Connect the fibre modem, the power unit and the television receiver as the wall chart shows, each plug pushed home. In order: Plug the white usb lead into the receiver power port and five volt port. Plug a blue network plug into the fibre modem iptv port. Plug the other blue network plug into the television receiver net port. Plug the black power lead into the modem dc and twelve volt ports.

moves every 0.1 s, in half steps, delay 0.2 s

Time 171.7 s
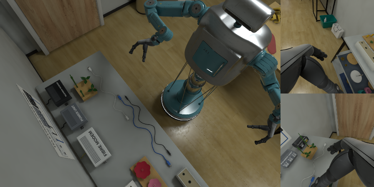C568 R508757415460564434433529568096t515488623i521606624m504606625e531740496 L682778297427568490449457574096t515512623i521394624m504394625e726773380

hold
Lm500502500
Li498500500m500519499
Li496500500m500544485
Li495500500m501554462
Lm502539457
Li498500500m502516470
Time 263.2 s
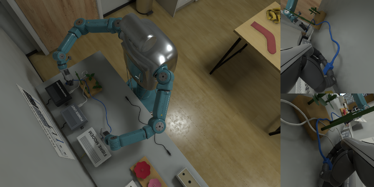C568 R380837402472593474564498424005t517533607i518559608m507545562e408785493 L455837301476596483551498414004t520468607i519442608m506455562e540795314

R492500495500494500500 L495500493500506502500
hold
Rt500513493i503486492 Lt500486492i502513492
Rt500515491i503484490 Lt500483490i503515490
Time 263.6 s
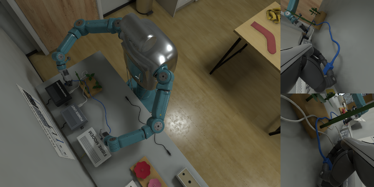C568 R379837401473592473565497424005t518533607i518559608m507545562e408786491 L453837301474595484549499413004t520468607i519442608m506455562e537794315

Rt501517490i504482489 Lt500481488i503517488
Rt501520488i504480486 Lt500479487i503519487
R498500498 Lt501478486i505520486
Rt502522486i505478484 Lt501476484i505521484
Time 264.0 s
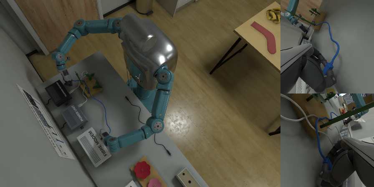C568 R379837401473592473565497424005t518533606i519559608m507545562e408786491 L453837301474595484548499412004t520468607i518442608m506455562e537794315

R494500497500496502500t502523486 L494498495500502500500i505522484
R488502495500494500500 L491498491498506498500
R485500493500492500500t502523485 L489500489498508498500
R481500490500492500500 L487500489498510500500
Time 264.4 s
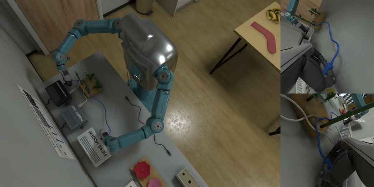C568 R379837400473592473566497425005t518533607i518559608m507545562e408786491 L453837300474595485548499412004t521468607i518442608m506455562e537794315

R479500490500492500500 L485500487498510500500
R477502490500492500500 L483500484498510500500
R479502490500494500500 L483500486498508500500
hold
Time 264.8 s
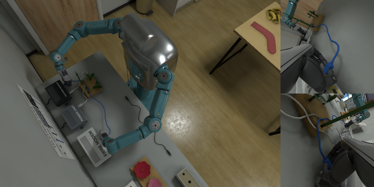C568 R378837400475593472571497429004t519533606i518559608m507545562e407786487 L452837299474596486542497409004t522467607i518441608m506455562e532793316

L489500489498500500500
hold
hold
L494500495t498483490i504517489
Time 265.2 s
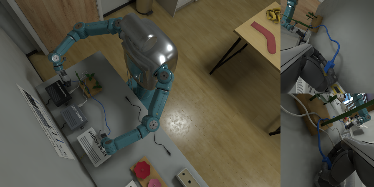C568 R376837399476593471573497432004t521533606i518559608m507545562e407787485 L451837299474596486538497408003t524467607i518441608m506455562e529792316

L498500500500500500500t499495498i501506498
L500500500t500501500i500499500
L500502500500498500500t500501500
L500502500500492504500t500502500i500498500
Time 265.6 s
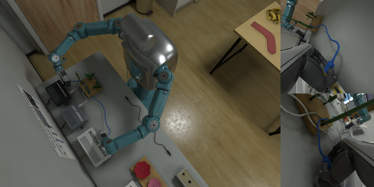C568 R376837399476593471573497431004t521533606i518559608m507545562e407786485 L451837299474596486539496408004t524467607i518442609m506455562e530792316

L504504500499484510500t500503500i500498499
L508504501501476514500t498505500i499494499m500501502
L510506503501474516500t496502500m500501507
L508504505501476516500t495500500m500501509
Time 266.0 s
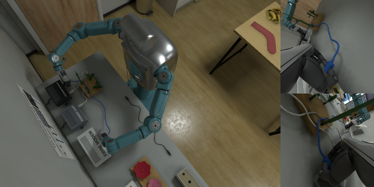C568 R376837399476593471573497431004t521533606i518559608m507545562e407786485 L452837299472595484544497410007t524469607i518439609m506455562e534794315

L505502507499480514500t496499500i500499500m500501507
L502502502499488508500i500501500m500500505
L500502500
Lt499500500
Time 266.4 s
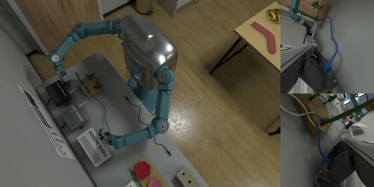C568 R376837399476593471573497431004t521533606i518559608m507545562e407786485 L453837300465591478559503419011t519471607i517434608m506457571e546798315

Lm500500501
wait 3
L496502498
L496504498
hold
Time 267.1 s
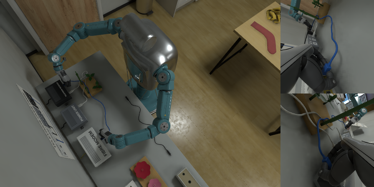C568 R376837399476593471573497431004t521533606i518559608m507545562e407786485 L454837300465591477560503420010t518471607i517435608m506457574e548798315

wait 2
Lt500495500i501505500
hold
Li501505500
Li500500499
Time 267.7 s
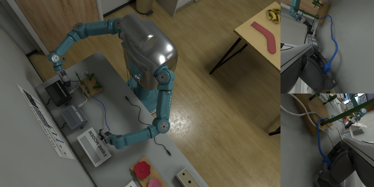C568 R376837399476593471573497431004t521533606i518559608m507545562e407786485 L453838300465591477560503420009t518470607i518436608m506457574e547799315

Lt500501499i500501499
Lt500495496i501509495m500500499
Lt501486491i503518490m500500497
Lt503479487i505522486
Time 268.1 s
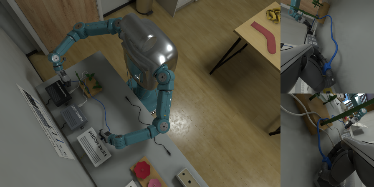C568 R376837399476593471573497431004t521533606i518559608m507545562e407786485 L453838300465591477560503420004t518467606i518438608m506457574e547799315

Lm500500497
Lt503478486i504523485m500500497
Lt503478486m500500497
Li505523484m500500497
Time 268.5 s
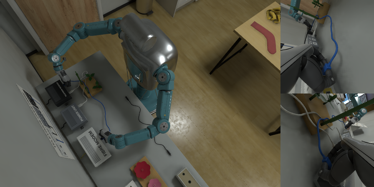C568 R376837399476593471573497431004t521533606i518559608m507545562e407786485 L453838300465591477560503420003t518466606i518440608m507457570e547799315

Lm500500497
L498502496
L495502492502506500500m500500497
L493502489502510500500
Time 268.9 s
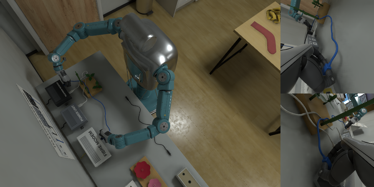C568 R376837399476593471573497431004t521533606i518559608m507545562e407786484 L453838300465591477560503420003t518466606i518440609m507457566e547799315

L489500485502512500500
L485500483502512500500i505523483m500499499
L484500480502512500500
R490502497 L484500480502512500500
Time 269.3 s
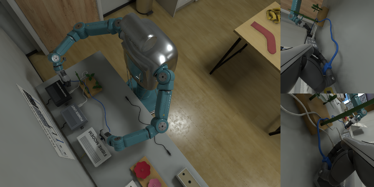C568 R376837399476593471573497431004t521533606i518559608m507545562e407787484 L453838300463591482554504416003t520466606i518439609m507457564e544798315

hold
L487500485500502500500
hold
hold
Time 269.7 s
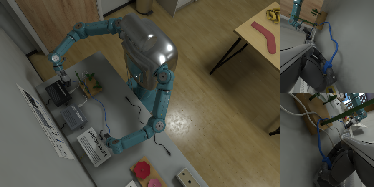C568 R376836399476593471573497431004t521533606i518559608m507545562e407787484 L452838299463592486547505412003t522465605i518439609m507456563e539797316

L485500483504498496500
L482498480507500493500
L484498480507500495500
hold
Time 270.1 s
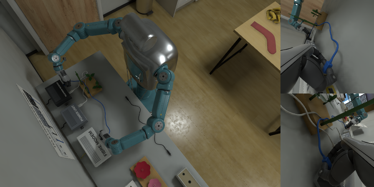C568 R376836399476593471573497431004t521533606i518559608m507545562e407787484 L452838299465593487547506412003t523465605i518439609m507456563e538797316

L491500487
hold
hold
R496502500502504502500 L496500496500498496500
R502500500504508502500 L500502500501496494500
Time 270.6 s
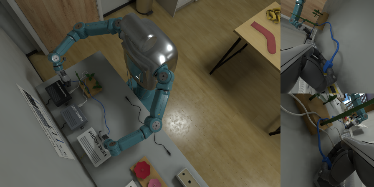C568 R376836399476593471573497431004t521533606i518559608m507545562e407787484 L451838298467594489546507412003t523465605i518439609m507456563e534795316

R502500500504506500500 L502502502501496494500
hold
Rt499520487i504481487
Rt499516490i503484491m500500499
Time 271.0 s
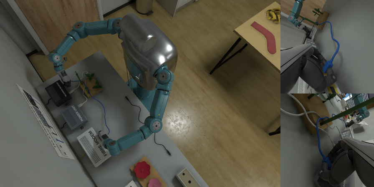C568 R376836399474593473570499429004t520533607i518559608m507545562e407786486 L451838298470595489548505413003t522466606i518440608m507456563e535795316

Rt498512493i502488494
Ri502488493
R502500500t500514491i503485491
R502500500i503486492
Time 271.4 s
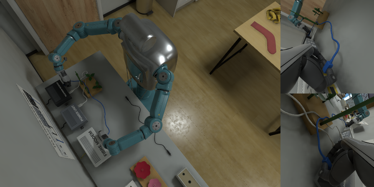C568 R376837399474593474570499429004t519533607i518559608m507545561e407786486 L451838298470595489549505413003t522466606i518440609m507456563e534795316

Rm500500501
Rt499511494i502489494
Rt500513492i503487492
Rt500516491i503485491
Rt501518489i503483489
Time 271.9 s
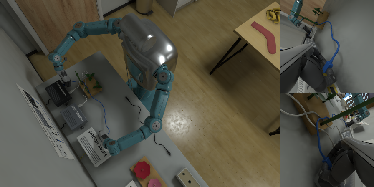C568 R376837399474593474570499429005t519533607i518559608m507545562e407786486 L451838298470595489549505413003t522466606i518440609m507456563e535795316

Rt501519488i502482488
R500500498500502502500t502521486i503480486 L498502496500498498500
R492500497502508502500t502520487i505480487 L495500492500494498500
R490500497502508502500t501517490i504484490m500500499 L495500490500492498500
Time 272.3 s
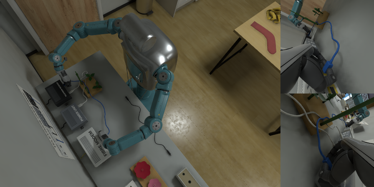C568 R377837399474593474570499429005t519533607i518559608m507545562e407786486 L451838298470595489549505413003t521466606i518440608m507456563e534795316

Rt500513492i502487493
Rt500514491i503486492
Rt501517490i504484490m500500501
Rt501519488i504482488
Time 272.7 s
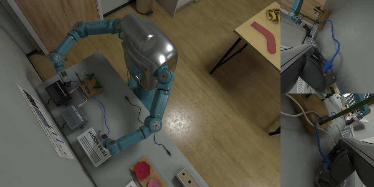C568 R376837399472593476567501426004t519533607i518559608m507545562e407786486 L451838298472595488551504414003t521465606i518439609m506456563e534795316

Rt501517490i504483490 Lt500482490i504519488
Rt500507497i501493497m500500499 Lt500493496i502508496
Rt500499500i500501500 Lt500501500i500500501
Li500499500
Rt500498500i500502500 Lt500503500i499498500
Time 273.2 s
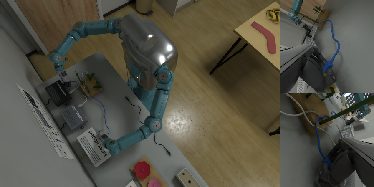C568 R376837399472593475567501426005t520533606i518559608m507545562e407786486 L451838298472595488551504414003t522466606i518439609m506456563e534795316

Rt500497500i500502500 L495500492t500503500i500498499
Rt499494501i499505499m500500501 Lt499506501i499496499m500501501
Rt499494501i499508499m500499506 Lt498507502i499493499m500500503
Rt498496500i499507499m500500507 Lt497505501i499495499m501503506
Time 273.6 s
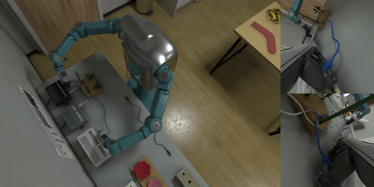C568 R376836399472593475567501426008t520531606i518562609m507545561e407786486 L451838298472595488551504414007t522468606i518436609m506455564e534795316

Ri499503500m500499509 Lt497503500i500498500m500501510
R498500498i500499500m500499507 L492498495t497501499m500500510
R502482500 L494482497i500501500m500498509
R504458504500502500500i500499500m500500502 L498462502500496498500m500497509e509480489
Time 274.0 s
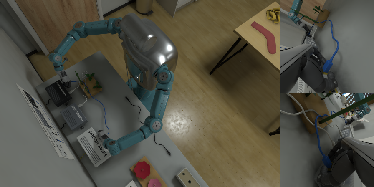C568 R375836399472593475567501426017t518525607i517570607m507544569e407786486 L452838298472595487551504414015t519474607i517431608m506458569e535795316

R505432507500508500500e494464524 L507436509500490500500t498501500
R506414505500514502500m500500501e494456524 L519420516498480500500
R506402503500516502500e496454520 L530426519498472500500m500499499
R506400503500518502500e497456516 L532440519496468500500t501500500m500500497
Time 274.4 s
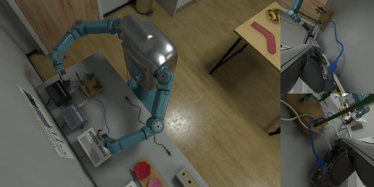C568 R376829399471593476565501424016t518525607i517569608m507544573e406782488 L452831298472595486554504416016t517475606i517431608m506456579e538792314

R506400503500520502500e497456514 L529458515498468500500m500500497
R504400500500520500500e497458508 L525472512498466502500
R506400501500522502500e498458504 L523480508496466502500m500501498
R510404501500524502500e500458502 L521484508496466502500
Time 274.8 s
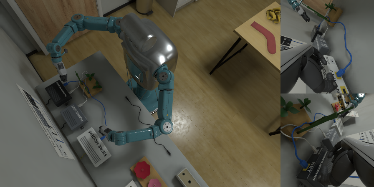C568 R377808400467592480555502416016t518525607i517569608m507543574e406772492 L458818301476594477571501430017t517475606i517431608m506455577e551788311

R514422503500530502500e501462506 L519488508496466502500
R520444504500534502500 L517490508496466502500
R524464502500536504500 L518492506496466500500
R524472502500538504500 L518494504496466500500
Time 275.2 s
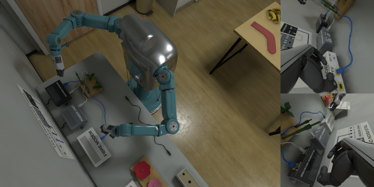C568 R379788401462592486539502408016t518525607i517569608m507543574e405764493 L463814303482593469586500449016t517475606i517431608m506456575e560786311

R524480502500538504500 L518496504496464500500
R526484500498538504500 L518496504496464500500
R526488500498536504500 L518496504496466500500
R526490500500536502500 L518498504496466502500
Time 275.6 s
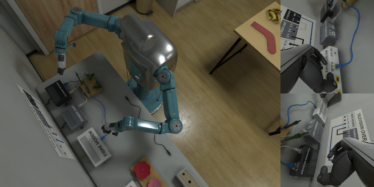C568 R384782402457590497513503401016t518525607i517569608m507543574e406760494 L467813303490592462596499472016t517475606i517431608m506456575e563785311

R526492502500538502500 L516496503496466502500
R526494500500538504500 L516496503496466502500
R524496500500538504500e498480472 L516496503494466499500
R526496500500538504500e499478468 L516496503494464499500
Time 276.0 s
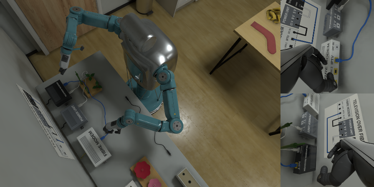C568 R389780402456589508486502401016t518525607i517569608m507543574e405757491 L471812304500591458600499497016t517475606i517431608m506456575e564785311

R526496502500538504500e499480466 L516496501496464500500
R524496502500538504500e502478458 L516498503496466500500
R524494500500538504500e502480456 L518498504494466499500
R526494500500538504500e504480450 L518496504494466501500
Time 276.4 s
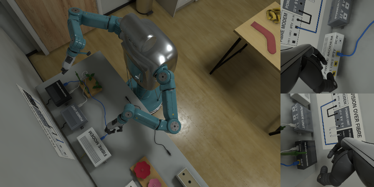C568 R394779403457588519460500408016t518525607i517569608m507543574e405753484 L475811304510589456597500522016t517475606i517431608m506456575e561787311

R526496502500536504500e506478454 L516496501496466500500
R524496502500536504500e512462459 L516496501496466500500
R522498502500536502500e513458461 L516498501496466500500
R520496502500532502500e517460465 L514498501496470500500
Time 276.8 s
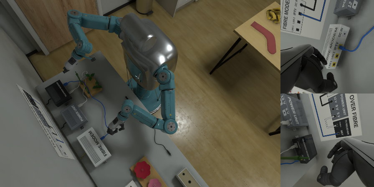C568 R400778404461587530437498422016t518525607i517569608m507543574e406748475 L479810305520588457589502545016t517475606i517431608m506456575e556788311

R512496501500520502500e510478477 L508498501496480500500
R504498500e505492488
R502500500e502494500 L500498502
Re500500500
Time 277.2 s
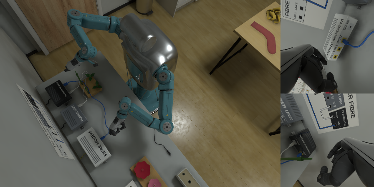C568 R404777404466587537422496438016t518525607i517569608m507543574e409741468 L482810305529587459578504563016t517475606i517431608m506456575e550790311

hold
hold
hold
hold
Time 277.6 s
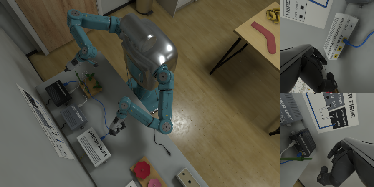C568 R404777404467587537422496438016t518525607i517569608m507543574e409741468 L482810305529586459577504563016t517475606i517431608m506456575e550790312

hold
L502500500
hold
L502500500
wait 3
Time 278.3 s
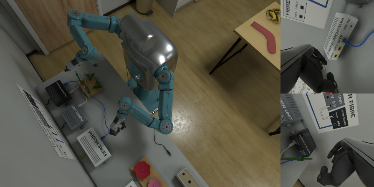C568 R404777405467587537422496438016t518525607i517569608m507543574e409741468 L482810305529586459578504563016t517475606i517431608m506456575e550790312

B497504500
B492511500
B485520500
B479528500
B474535500
